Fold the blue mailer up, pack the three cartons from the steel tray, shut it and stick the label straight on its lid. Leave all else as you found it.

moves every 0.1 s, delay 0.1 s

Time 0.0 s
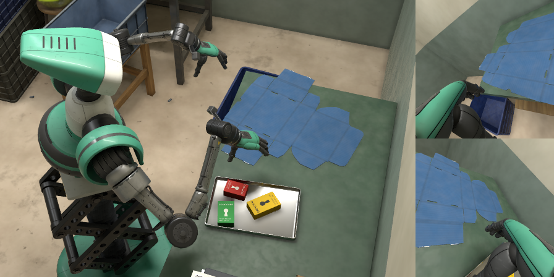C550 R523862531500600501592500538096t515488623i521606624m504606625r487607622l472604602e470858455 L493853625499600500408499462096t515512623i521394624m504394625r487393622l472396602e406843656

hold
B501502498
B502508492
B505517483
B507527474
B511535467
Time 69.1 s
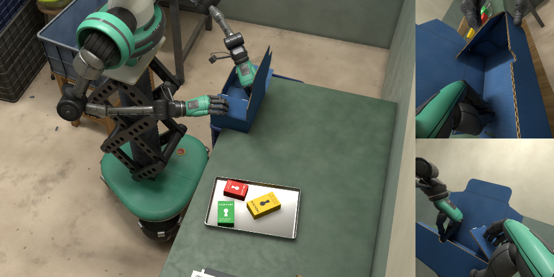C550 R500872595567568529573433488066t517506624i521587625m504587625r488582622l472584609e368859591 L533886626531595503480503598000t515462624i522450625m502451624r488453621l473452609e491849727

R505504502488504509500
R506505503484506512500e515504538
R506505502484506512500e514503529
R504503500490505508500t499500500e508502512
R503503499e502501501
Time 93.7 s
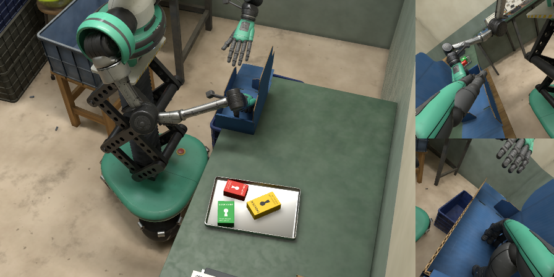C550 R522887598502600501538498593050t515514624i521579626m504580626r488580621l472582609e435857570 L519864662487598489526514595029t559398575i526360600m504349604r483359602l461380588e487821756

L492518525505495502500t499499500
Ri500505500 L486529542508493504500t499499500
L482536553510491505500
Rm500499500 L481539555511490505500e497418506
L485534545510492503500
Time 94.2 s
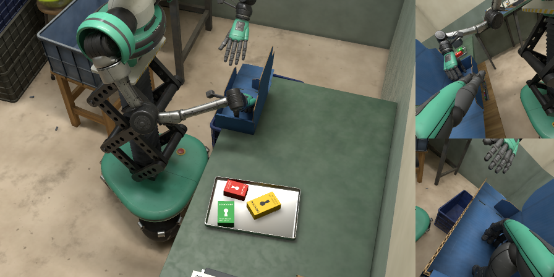C550 R522887598502600500538499593051t515514624i521579625m504580625r488580621l472582609e435857570 L513874676483598497517506598030t557397575i527357597m504347602r482355597l460377585e483801764

L489525527507494502500t499499500
Ri499506500 L491515501
Ri499506501 L493508479
L500503473501501499500t501500500
L511502479502501496500t501500500
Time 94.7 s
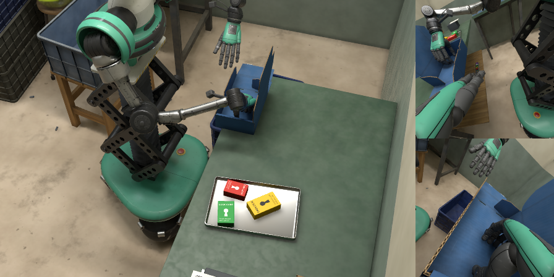C550 R522887598501600500538499593051t515514624i521579625m504580625r488580621l472582609e435857570 L506885686479598505508497600029t555396575i527357597m504347602r482355597l460377585e483791764

L529502483503503490500
L544502483503505485500t499500500
L552502480502509483500
Rt501504500i500506500 L552501477501513484500r499500501
L539495473501517485500r498500500
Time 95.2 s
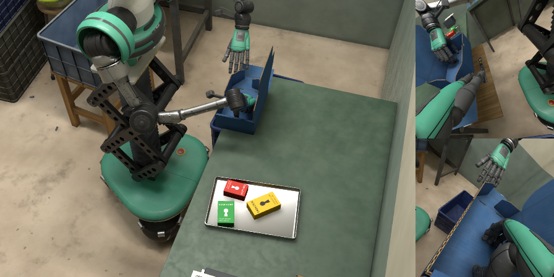C550 R522887598501600501538499593050t515514624i520579625m504579625r488580621l472582609e435857570 L521886677497599510514490598030t555396574i527357597m504347602r484356598l460377585e482818761

L525488471501519486500
L516485469501521488500r499500499
Ri500506501 L512487468501522491500r500499499
Rm500500501 L509492467502521494500
Ri501506501 L506496467503517497500m500498498
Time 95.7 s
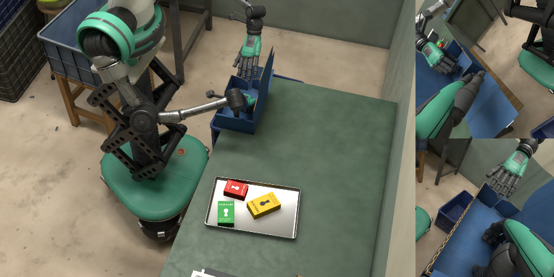C550 R522887598501600500538499593050t515514624i521579625m504579625r488580621l472582609e435857570 L535881663522597509543482588029t555396574i527357597m505348603r482355597l460377585e491833746

L501498464507509501500
L497497463511501504500m500498497
L491496475512496504500m500500499
L487496492510495502500m500500501
L486498503507496501500i500498498
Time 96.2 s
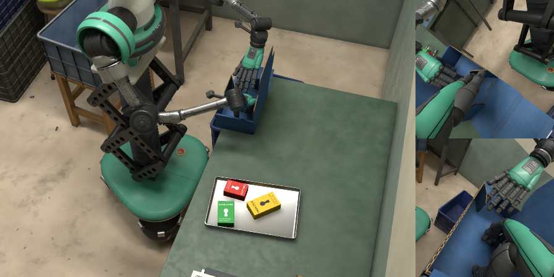C550 R522887598502600501538499593050t515514624i521579626m505579626r488580621l472582609e435857570 L535879647522596519555472579030t555396574i527358598m505346601r482355597l460377585e502838726

Rm499500500 L489499505504497501500t499499500
L494501504t501500500m500499499
Ri500506500 L500501504499500500500i501499498
L510504509492503498500i502498498
L519506516486506496500i502499499
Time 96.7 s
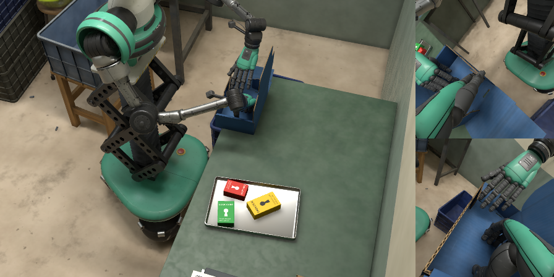C550 R522887598501600501538499593050t515515624i521580626m504579625r488580621l472582609e435857570 L530878649520595526552467579031t556396575i526356596m505345601r482355597l460377585e501838727

Ri500505500 L521506523486504497500i502501501
L516503525489499498500i501502502
Rm500501500 L506501528493490501500
Rt500503501 L499500531496484504500
L502503538495487510500i499500500
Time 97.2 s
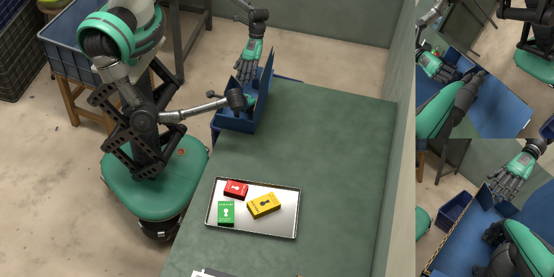C550 R522887598501600500538499593050t515514624i521580625m504579625r488580621l472582609e435857570 L536880659525597507550481584031t556396575i528356596m504345600r482355597l460377585e494834742

L511508544492495516500
Ri500504501 L515514546487500520500
L512518542483500521500
L499517530481496516500
Rt500503500 L486514518482490510500
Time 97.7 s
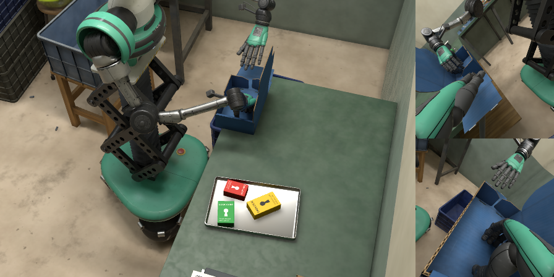C550 R522887598501600500538500593050t515514625i521579625m504580625r488580621l472582609e435857570 L538884679499600491542509590031t556396575i527356596m504345600r482355597l460377585e486829752

L478511510486485506500
Rt500503499m500499500 L476508506489482504500e471478528
Ri499505500 L475507503491481504500e467483524
L472507502491480504500e453502517
L466507501489475505500e428519510
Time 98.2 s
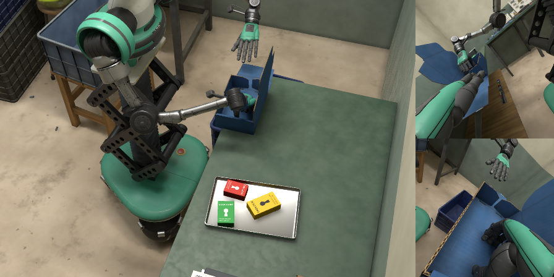C550 R522887598501600501538499593050t515514624i521579625m504579625r488580621l472582609e435858570 L528888684495593465517536592031t556396575i527356596m504345600r482355597l460377585e472824763

L458508500488468505500e408521503
L457506498489466505500e407511496
L462505495490469505500
Ri500506501 L474503494493478504500
L487502495496488502500
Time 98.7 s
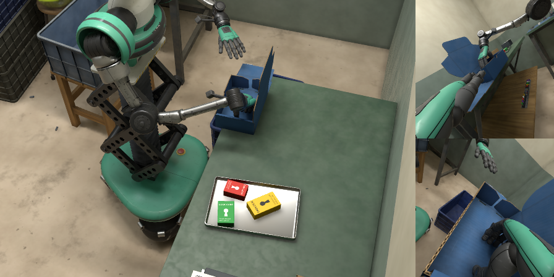C550 R522887598501600501538499593050t515514624i520579625m504579625r488580621l472582609e435857570 L509891682511585449469552579031t556396575i527356596m504345600r482355597l460377585e432830763

L496501497499496501500
Rm501500501
Ri500505501
Rt500503501
Rm500501500
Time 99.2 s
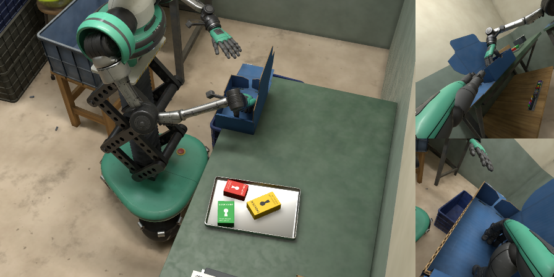C550 R522887598502600501538498593050t515514624i521579626m504579626r488580621l472582609e435857570 L505891681516584447459554574031t556396575i527356596m504345600r482355597l460377585e424830760

Li500501501
Lt512510506i499506507m500503503r500501501
Lt523536522i497516516m500513512r502507507l501502502
Lt512565540i496525521m500532522r503516514l503503505
Ri500506500 Lt476587544i496532521m499537520r504524517l507510511
Lt445583529i497523513m499534512r504531517l511518516
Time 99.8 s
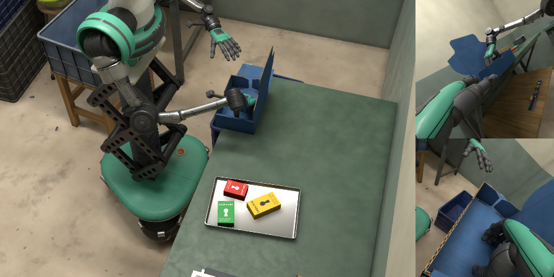C550 R522887598501600501538499593050t515514625i521579626m504580625r488580621l472582609e435857570 L505891681515584447459554574047t576427595i524371611m505359613r484362604l461379587e424830760

Lt447555511i498513506r503521511l508514512
Rt501503500 Lt471529499m500509501r501513505l505507506
Ll501502502
Rt501503499m500499500 L502502500498499499500t494497500i500504501m500504500r500505500l501503502
L503509500492496494500t494489501i500509501m500509500r500509500l501507504
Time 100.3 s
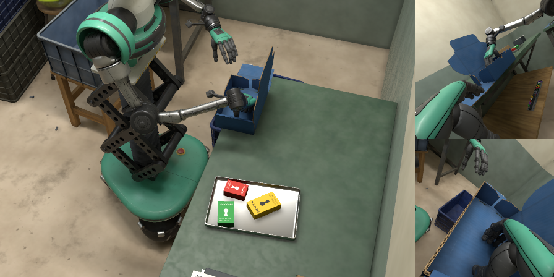C550 R522887598501600500538499593050t515515625i521579625m504580625r488580621l472582609e435857570 L505891681515584447459554574096t521511624i521394624m504393625r487393621l471395602e424830760

L505518499485493488500t495484501i500512501m500512500r500513500l501509505
L508528497476490481500t498488500i500513500m500512500r500513500l501510504e470556432
L510533494471488477500t500490500i500512500m500512500r500513500l501510504e488559422
L513531491472488478500t500490500i500512500m500512500r500513500l500508502e507551431
L516525489479490483500t500494500i500505500m500512500r500506500l500509501
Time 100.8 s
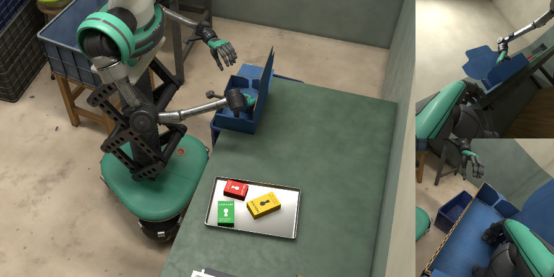C550 R522887598502600501538498593051t515514624i521579625m504580625r488580621l472582609e435857570 L508899680541558429468582548069t515494625i521411625m504409625r487410621l473408608e414851735

Rt501503501m499499500 L521516487489494491500t500496500i500505500m500505500r500505500l500505500
L524509485496497497500t500502500i501500500m500501500r500503500l500504500
L524505485499498500500t501491499i500506500m500501500l500502500
L521503487500499500500t500499500i500503500m500502500
L513494492500501500500t500493500i500505500m500503500
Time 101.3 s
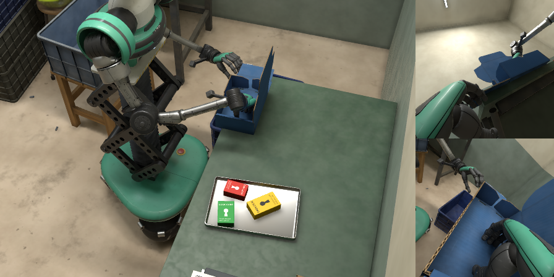C550 R522887598501600500538499593050t515514624i521579625m503579625r488580621l472582609e435858570 L519906673557534425479594527054t515487625i521419625m504418625r488419621l473417609e424863719

L507484497500503500500t499502500i500499500e500497509
Rm501500500 L504475500501504501500i500499500e496493515
Rt500503500i500505500 L505471499501506501500e499493519
Rm501501500 L508471498503510501500t500501500m500499500
L510472495504514502500
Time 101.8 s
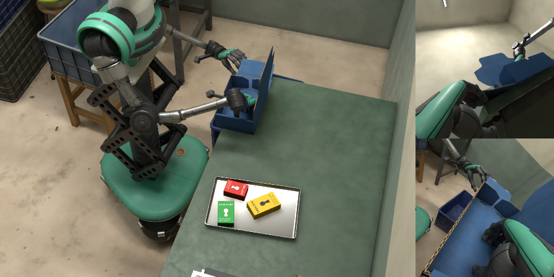C550 R522887598501600500538499593050t515515625i521580625m504579625r488580621l472582609e435857570 L522897671553535422481594529049t515485624i521421625m504422625r488420621l473418609e425862723

L511470492505517503500m500498500
L510470488506518503500
Rt500502500i500505501m500501501 L508470484507518503500m500498500
L507470479507519502500m500499500e538489526
L507473475507520502500m500501500
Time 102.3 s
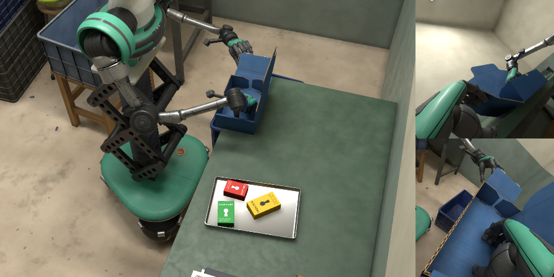C550 R522887598501600500538499593050t515514624i521580625m504579625r488580621l472582609e435857570 L525883667528544415487590542050t515486624i521422625m504420625r488420621l473418609e436859737

L508478473506520501500i500498500m500501500
L509484471505520501500
L509488469503520500500i500497500
Rm500502501 L508493468502519500500
Ri500505501 L507497469501517500500
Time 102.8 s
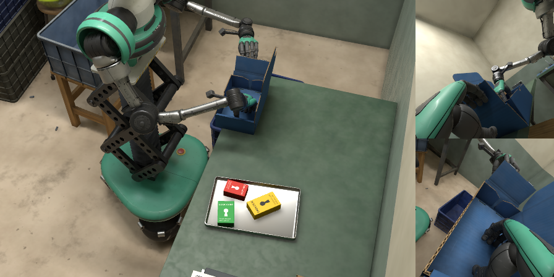C550 R522887598501600501538499593050t515514624i521579625m504579625r488580621l472582609e435857570 L528873653497552415502585552050t515486624i521422625m504421625r488420621l473418609e460856741

L505501470501514500500
L503502472503512499500
Rm499503500 L501502475513508496500e526491495
L499501477524505493500
L498502481532502490500i500498501
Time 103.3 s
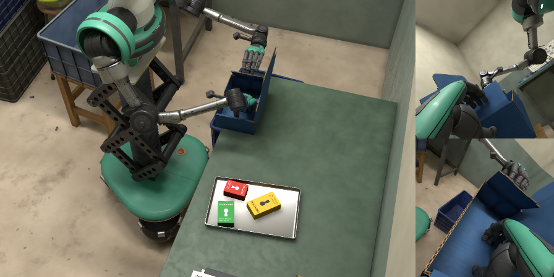C550 R522887598502600501538498593050t515514624i521579626m504579626r488580621l472582609e435857570 L529872639478558422517581556050t515486624i521421625m504421625r488420621l473418609e477856732

L498503484532501490500i500501500m500498501
Ri500506500 L499509491522500493500
L501514496510500497500
Rm501499500 L501517499503500499500m500499501
L501515499
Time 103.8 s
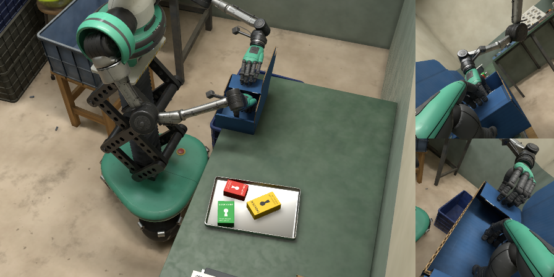C550 R522887598501600501538499593051t515514624i521579625m503581625r488580621l472582609e435857570 L528876634485587453526549583050t515486624i521421625m504420625r488420621l473418609e487847735

L501511499
Rm500499500 L502506499501500500500
Rm500498500
Lm500501500
hold
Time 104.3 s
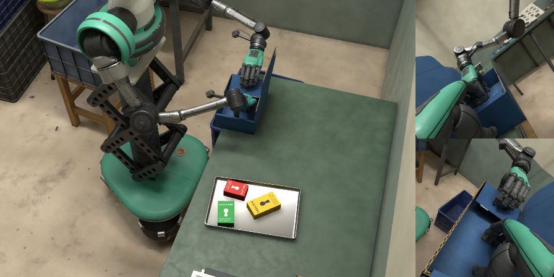C550 R522887598501600501538499593051t515514624i521579625m504581625r488580621l472582609e435857570 L528880634486588454527548583051t515486624i521420625m504420626r488420621l473418609e487848734

Rm500498500
Ll500501500
Rt500503501 L502502498505499496500t500495500r500505500l500505500
L503503496512498488500l500505500
Rm500498501 L504504494520497479500t500495500i500500501r500505500l500505500
L506506492526495473500t500496500i500500501r500504500l500504500
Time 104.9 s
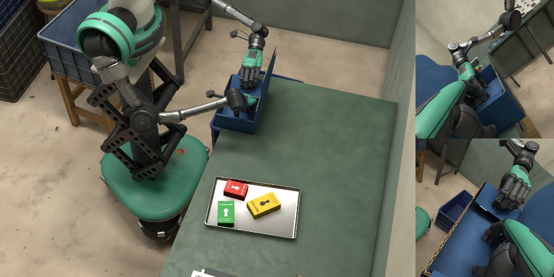C550 R522887598501600500538499593050t515514625i521579625m504579625r488580621l472582609e435857570 L528881634495593464530536588047t515482624i521420625m504420626r488424621l473423609e488847735

L509505492523495473500t501494499i500505500m500503499r500501500l500501500
Rm501499500 L512504493513496477500i500506499r500501500
L514504495504498482500t500495499i500507499m500503499
Rt501503499 L516504496499499486500t499495499m500502500r500501500l500501500
Ri501503500 L515504496497500490500t499495499m500502500r500502500
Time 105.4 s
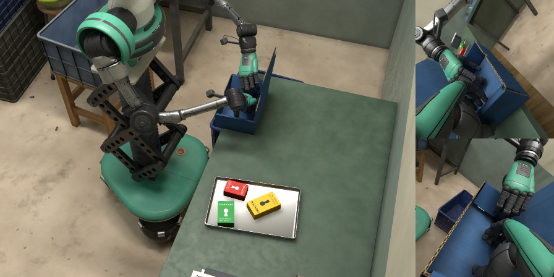C550 R522887598501600500538500593051t515514625i521581625m505578625r488580621l472582609e435857570 L534882632534594489530500595040t516477624i521422625m504423625r488426621l472424609e494842734

L514503496497500492500t499494499i499505500m500502500l500502500
Rm499500500 L511503497498500494500t499493499i499505500m500502500
Ri500502501 Lt499492499i500506500m500502500r500501500
Rm499501500 L504502499t499491498i500507499m500503500r500502500l500502500
Rt500504500 Lt499490498i500507499m500503500
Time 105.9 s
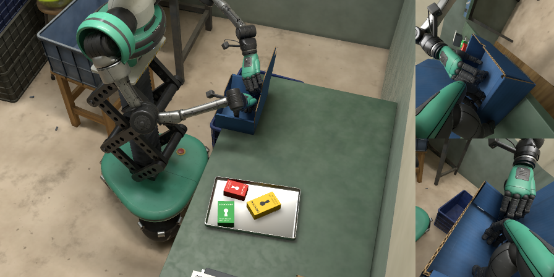C550 R522887598502600501538499593051t515514624i521581625m504578625r488580621l472582609e435857570 L538883631543589486530500595034t516474624i521425626m504426625r488428621l472426609e493843735

Lt499489498i500508499m500503500r500502500l500502500
Ri500501500 Lt499488498m500503500
Lt499487497i500508499r500502500l500502500
Lt498492498i499505499
Lt498495499i499503499m500499500
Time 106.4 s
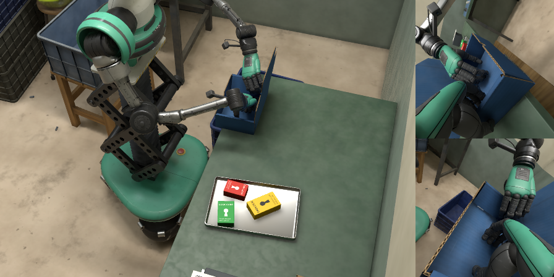C550 R522887598501600501538499593052t515513624i521580625m504579625r488580621l472582609e435857570 L539883632544589487530500595028t517472624i522428625m504430625r488431621l472429609e493843735

Rt501505501 Lt497498499i500501499
Ri501500501 Lt498491498i500504499m500500499
L502501499499500500500t499480494i500510498m500504499
L502502501499500499500t500479494i500511498
L502502502499501498500t500479493i500511498m500504499r500501500l500501500
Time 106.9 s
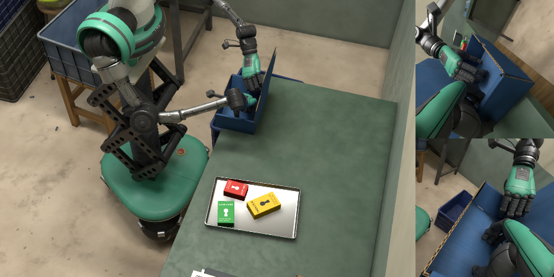C550 R522887598501600500538499593051t515514625i521580626m504579625r488580621l472582609e435857570 L539883632544589486529500596025t516470623i521430625m504432624r488432621l472430609e492843735

L501502502499501497500t500480493i499510498m500504499r500502500l500502500
L501502502t500480493i499511497r500503500l500503500
Rt500506499 L501501502499500498500i499513497m500505499
Ri500499500 Lt501480493i500514497m500506499
L501500500t501479492i500516496m500507498r500502500l500502500
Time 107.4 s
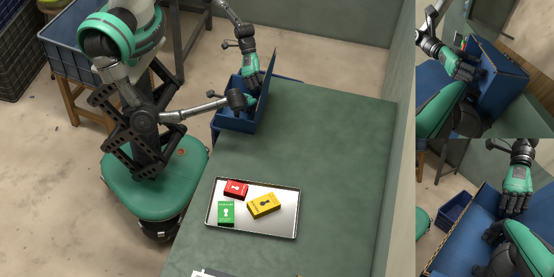C550 R522887598501600501538499592051t515514625i521581626m504579625r488580621l472582609e435857570 L539884633548586485530500595018t515465622i521431625m504433624r488435621l472433609e491842738

L501499500t501478491i500517495m500508497
L501497500t501476490i499518495m500508497r500502500l500502500
Ri499498500 L501496499
L501494499t502474489i499519495m501509497
L501494499t502473488i500520494m501510497r500502500l501502500
